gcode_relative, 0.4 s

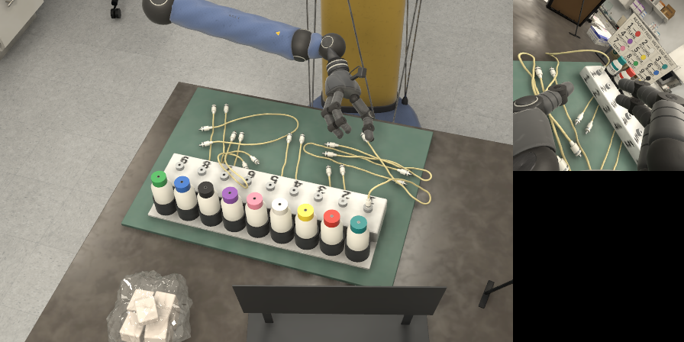R 826 -26 150, 91 26 -32, 41 -70 59, 75, tips 0 -55 177, 15 42 173, -15 43 173. Base. Camera 2120 -39 1548, -63 -13 -77, -10 99 -8

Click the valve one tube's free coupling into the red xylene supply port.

G91 G1 X-13.5 Y0.0 Z-1.8 A-29.7 B2.6 C17.4 S41.3
M100 (thumb) 0.0 14.8 -16.6
M100 (index) 0.0 -14.1 -7.2
M100 (middle) 0.0 -14.1 -7.3
